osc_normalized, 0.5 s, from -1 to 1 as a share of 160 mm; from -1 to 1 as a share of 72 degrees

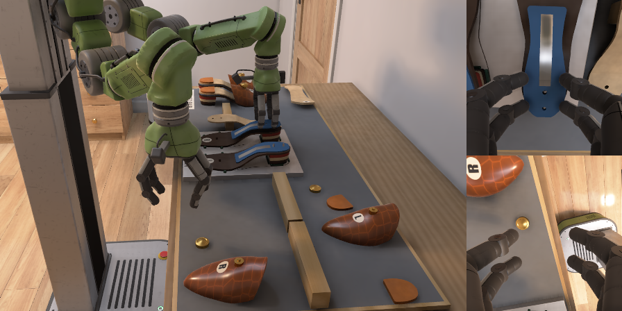R 241 -471 124, 0 0 -100, -97 23 0, 56, tips 18 -36 147, 18 36 147, -18 36 147, -18 -36 146. L 471 -65 86, 3 1 -100, 0 100 1, 33, tips 19 24 146, 18 -26 147, -18 -26 147, -18 27 146. Base. Camera 281 -1136 565, 8 87 -48, 100 -9 1

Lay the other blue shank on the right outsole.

[0.000, 0.000, 0.000, 0.000, 0.000, 0.000, 0.11, 0.000, 0.000, 0.000, 0.000, 0.000, 0.000, 0.000, 0.000, 0.000, 0.000, 0.000, 0.000, 0.001, 0.000, -0.035, 0.000, 0.000, 0.000, 0.70, 0.000, 0.000, 0.000, 0.000, 0.000, 0.000, 0.000, 0.000, 0.000, 0.000, 0.000, 0.000, 0.000, 0.000, 0.000]
